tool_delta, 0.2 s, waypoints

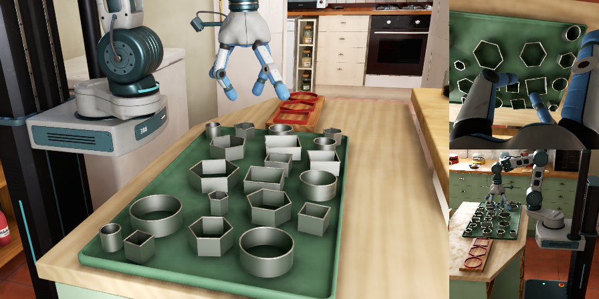R 36 213 849, 0 100 0, 84 0 54, 41, tips 0 -30 157, 125 0 137, 0 30 158, -124 0 138. Base. Camera 383, -1 38 93, 100 3 0

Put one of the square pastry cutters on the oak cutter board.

R490484505500500497499t500500500i500500500m500500500r501500500 B500500500
